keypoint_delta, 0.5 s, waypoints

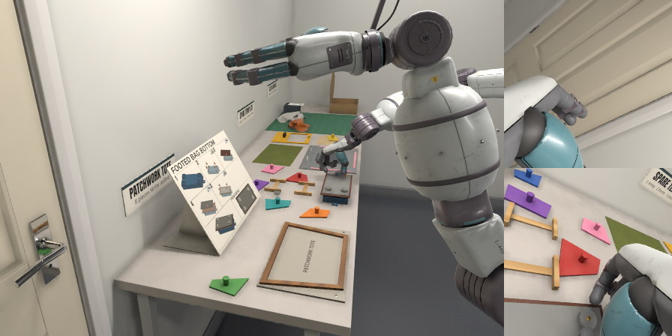R 330 585 1425, 0 100 1, -72 -1 70, 19, tips 24 31 133, 26 86 135, 9 54 92. L 18 48 672, -73 9 68, 66 -19 73, 119, tips 21 14 152, 30 -130 154, 6 -130 154. Base. Camera 636, 0 36 93, 100 1 0

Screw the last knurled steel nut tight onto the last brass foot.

R351487448505499511498500485t500500500i500500500m500500499 L500500500t500500500i500500500m500500500 B500500500
